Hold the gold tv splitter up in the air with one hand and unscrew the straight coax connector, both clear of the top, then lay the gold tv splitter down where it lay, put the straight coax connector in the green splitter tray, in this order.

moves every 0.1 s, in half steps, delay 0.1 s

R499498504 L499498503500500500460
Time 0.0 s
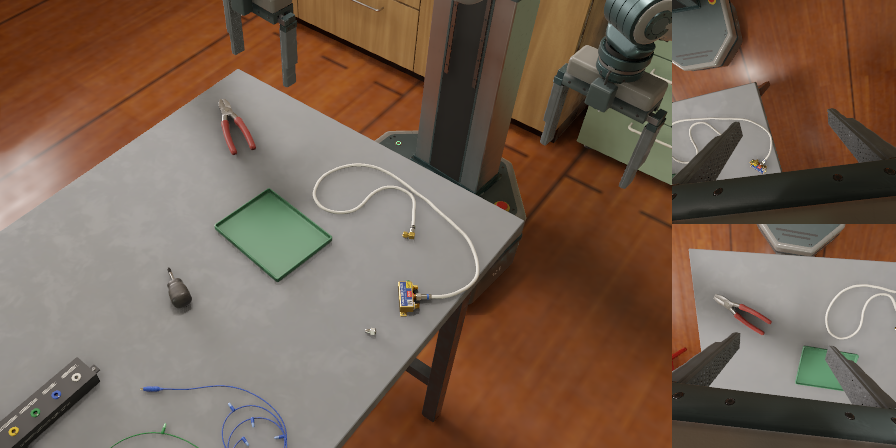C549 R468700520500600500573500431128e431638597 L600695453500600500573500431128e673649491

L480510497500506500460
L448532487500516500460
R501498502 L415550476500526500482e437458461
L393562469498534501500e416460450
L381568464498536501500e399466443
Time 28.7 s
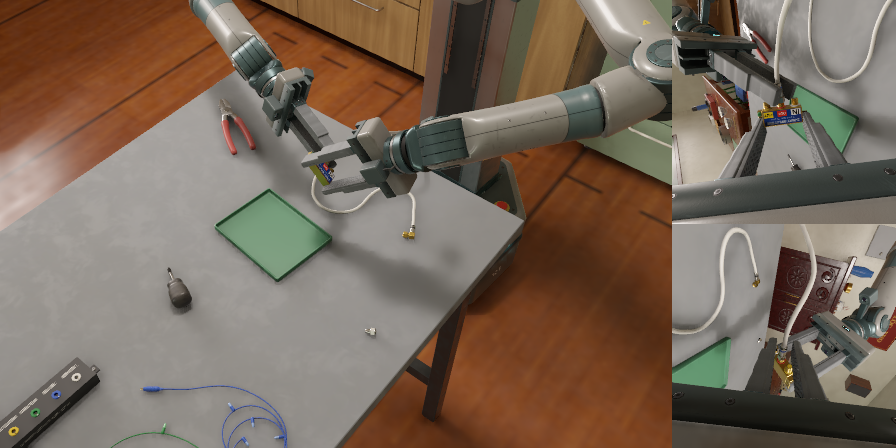C549 R501723481558517421517402492022e432709615 L493723473421551534547586480054e626668469

hold
R499496504
R499498503499500498478
hold
R501496502
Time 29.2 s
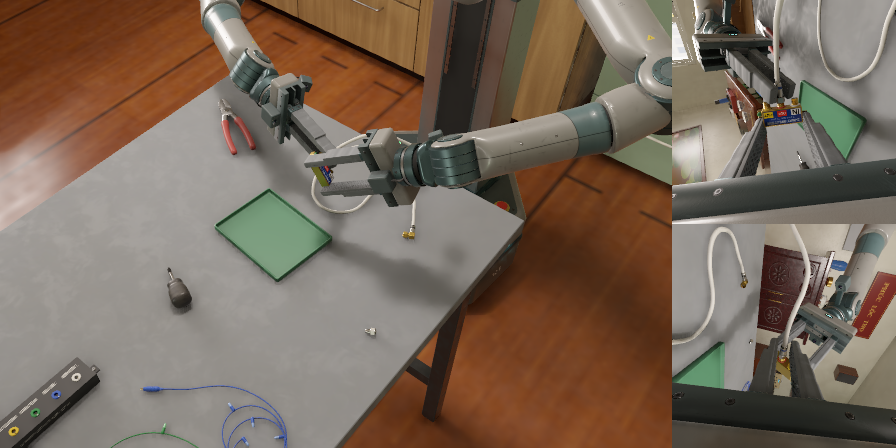C549 R501723482559512420513401494011e435717617 L493723472419547534543588482054e629673470

hold
R501496504503500508500 L499498504497502492500
R501498504507500521500e467428478 L499498504490502478500
R501500504515500535500e454388466 L499498504485500465500e452416485
R499500504518500544500 L501498502480500456500
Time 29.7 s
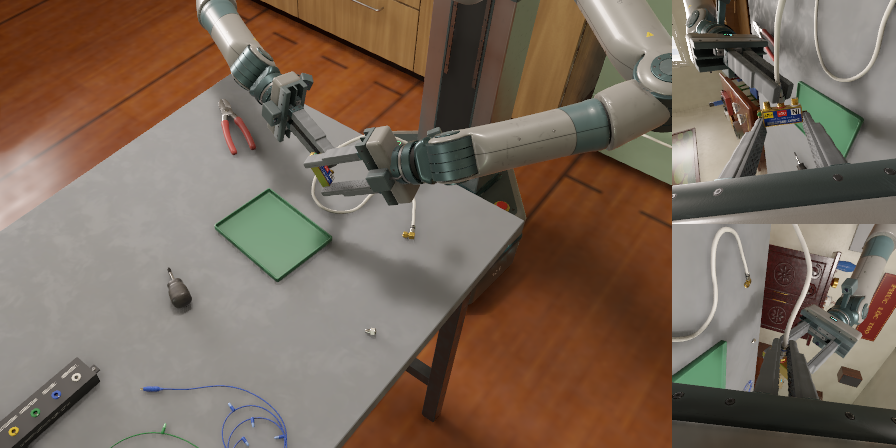C549 R501723482557520421521403491011e431708615 L493723473423555533550583478054e626667468

R499500504520498550500 L501498502478498451500
R501500502520498550500 L503500501477500449500
R501500502522498549500 L502500499477498449500
R499500503522500549500 L504500499478498451500
R499500503520500550500 L502500499478498451500e397416510
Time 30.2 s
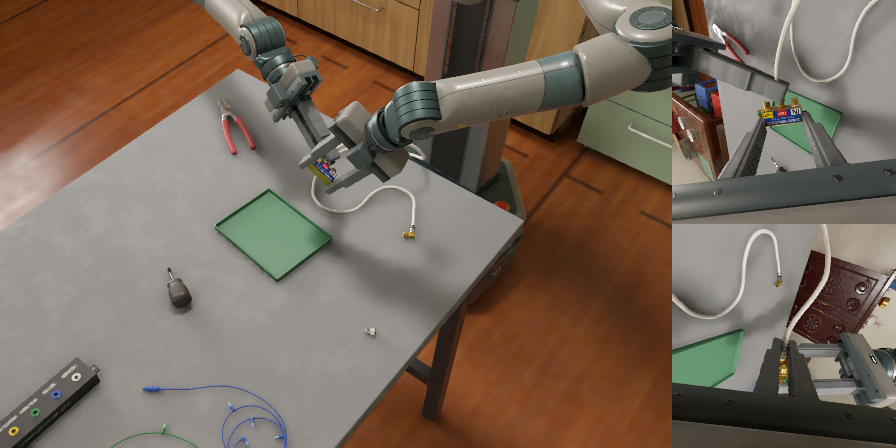C549 R500724482544552427555420476011e427688606 L493723473450584522577555467054e611647467

R497500503520500550500 L504498499478498451500
R497500503520498548500 L504498499478498451500
R497500503520498548500 L504498499476498451500
R496500506520498548500 L504498499478500451500
R497498510520500550500 L502498499478500451500e376450539
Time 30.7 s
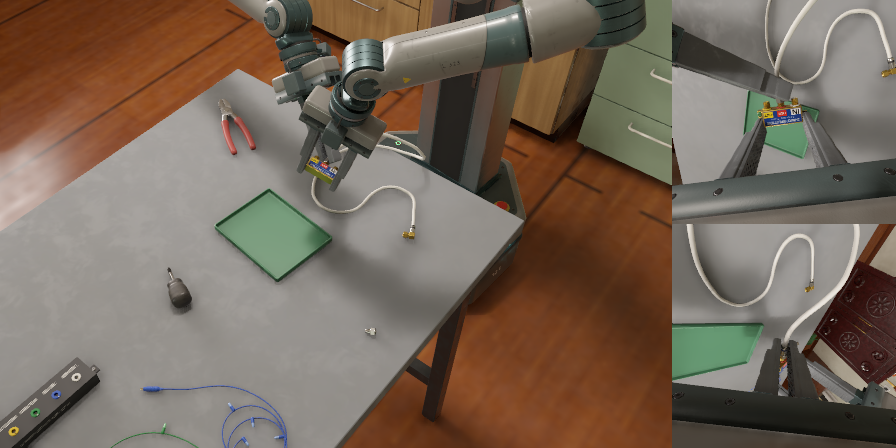C549 R500724482522574436578447466011e432672593 L494724472482598509590520461054e590632471

R498498511518500543500 L502496499481500458500
R500498511512500528500 L502496499486500473500
hold
hold
hold
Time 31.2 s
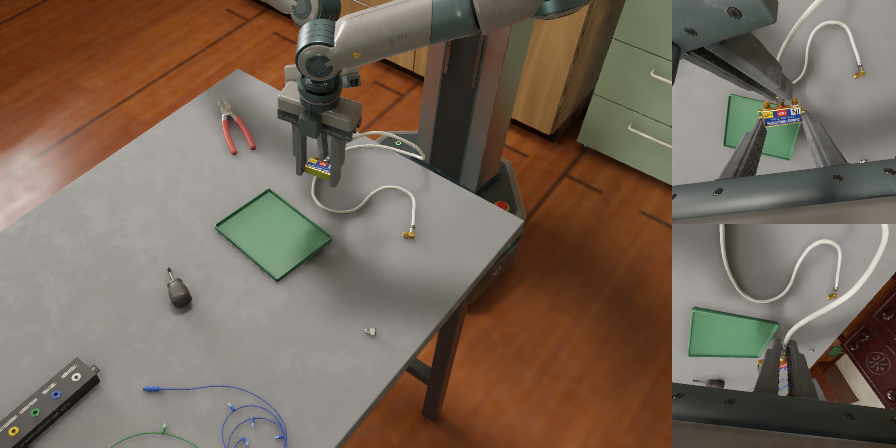C549 R499724483510580441585462463011e437664586 L494723473497600502592504461054e577627476

R500498506
R500498506500500500512
hold
R502496506499500498500 L499496503499500503500
R503498501495500485500 L498498505505500513500
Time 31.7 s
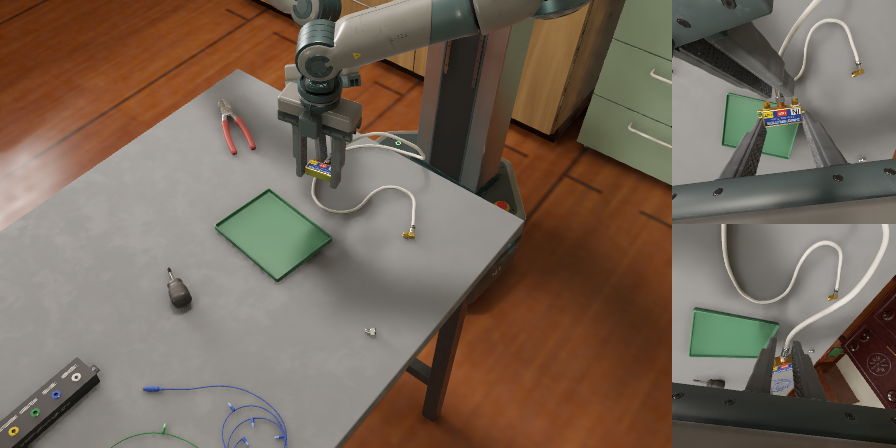C549 R499724483510580441585462463023e437663586 L494723472496600501592504460054e577627476

R503498501487500471500 L498498505512500528500
R502498499483500459500 L499498504519500540500
R502496499479500454500 L499496504521500548500
R504494499478500451500 L499496504522500549500
R504494501478500451500 L499496503523500551500
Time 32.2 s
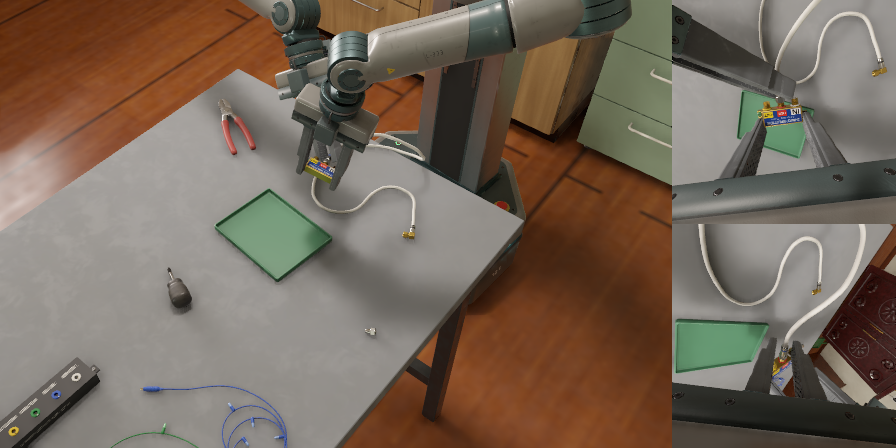C549 R500724482531567432570436469023e430675596 L494724472469594513586533462054e594634470

R503494501478500451500 L497496503523500551500e605576479
R503494501478500451500 L497496503522500549500
R502494499475500449500 L498496505520500550500
R503494501475500449500 L499496504522500549500
R501494502475500449500 L499496504522500549500
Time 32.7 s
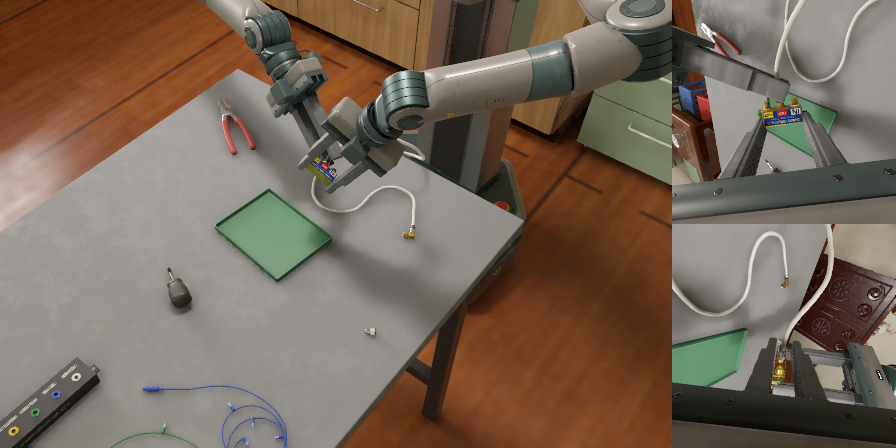C549 R501723482550542424544412481023e427692608 L493723473440575527569566470054e614650467

R501492502478500451500 L501494502522498549500
R500494500478500451500 L499494503520498550500
R500492500479502452500 L500494500520498550500
R499494503483502464500 L500496500516498537500
hold
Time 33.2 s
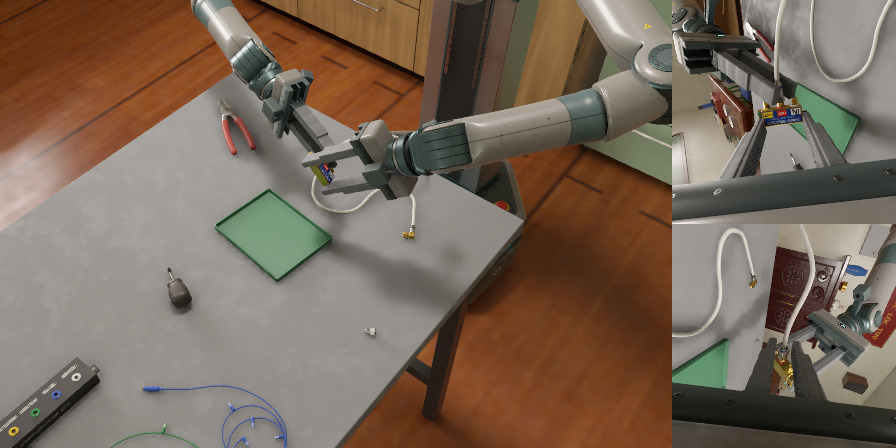C549 R501723482559515420515401493023e433712616 L493723472420549534545587481054e627670469

R499494504 L501496502503500509500
R499496504497500497478
hold
hold
R501496502500500500500
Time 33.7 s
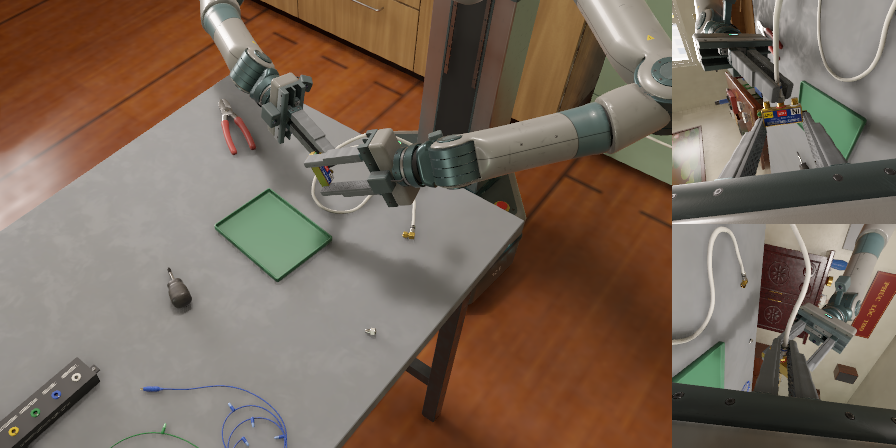C549 R501723482559512420513401495011e435717617 L493723472419547535543588481054e629673470

R501496504501500502500 L499498504499500498500
R503498503507500514500 L499498504493500486500e476464492
R501500504513500529500e457402471 L499500504487500471500
R501498504517500541500 L499498503481500460500
R499500504521498546500 L499498503479500452500
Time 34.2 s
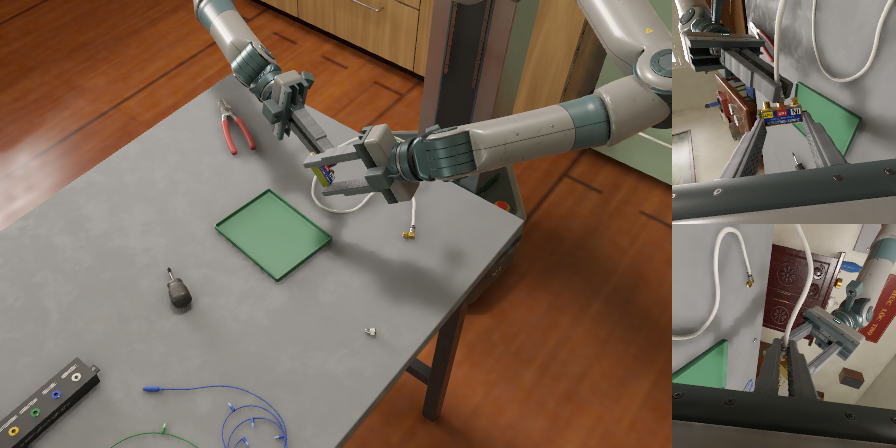C549 R501723482556526421527405488011e429704614 L493723473427561532556579476054e625664468

R501500502522498549500 L501498502478498451500e421394493
R501500502522498549500 L502498499478498451500
R501500502520498550500 L502498499478498451500
R499500503520500550500 L502498499478498451500
R497500503520500550500 L502498499478498451500
